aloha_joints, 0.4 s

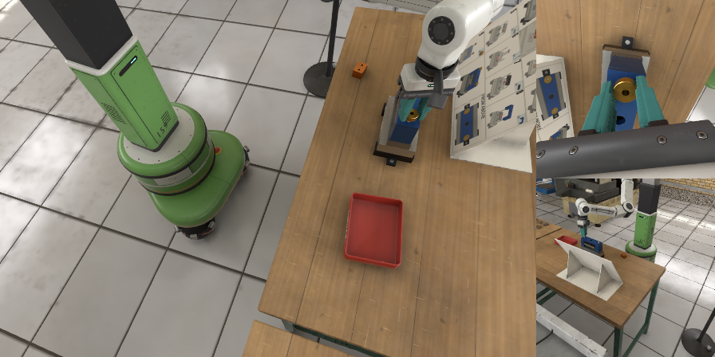R joints -48 55 70 85 -52 -103 -142, 842 33 991, 0 0 -100, -90 -44 0, 28. Torso joints 567. Base. Camera 796 -507 1561, -27 40 -87, 90 43 -8
[-0.840, 0.951, 1.223, 1.485, -0.900, -1.797, -2.476, 0.29, 0.567, 0.000, 0.000, 0.000]

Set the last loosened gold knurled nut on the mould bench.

[-0.810, 1.037, 1.259, 1.466, -0.990, -1.779, -2.091, 0.00, 0.569, 0.000, 0.000, 0.000]
